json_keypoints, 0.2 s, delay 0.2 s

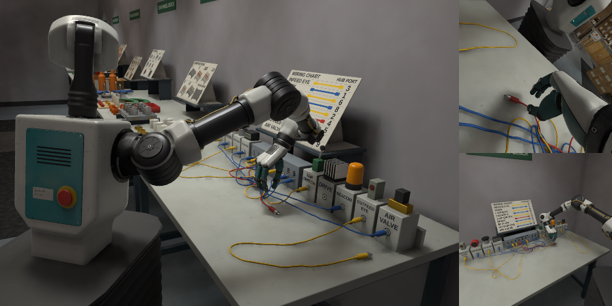R 442 -403 83, 0 0 -100, -71 70 0, 23, tips 15 28 124, 24 65 126, 6 66 125, -10 40 66, -22 39 59. Base. Camera -640 -514 522, 93 21 -29, 23 -97 3
{"arm": {"points": [442.6, -403.3, 203.2, 457.6, -418.2, 83.2, 427.2, -388.4, 83.3], "thumb": [15.2, 27.9, 124.4], "index": [23.6, 65.4, 125.7], "middle": [6.3, 65.7, 125.5], "ring": [-10.0, 40.4, 65.9], "little": [-21.7, 38.7, 59.4]}, "base": [0.0, 0.0, 0.000]}

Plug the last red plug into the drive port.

{"arm": {"points": [422.5, -420.5, 145.1, 439.8, -433.1, 25.1, 406.7, -406.0, 25.1], "thumb": [15.0, 27.9, 124.8], "index": [24.2, 65.5, 125.7], "middle": [6.0, 65.5, 125.5], "ring": [-10.1, 40.4, 65.7], "little": [-21.5, 38.6, 59.3]}}
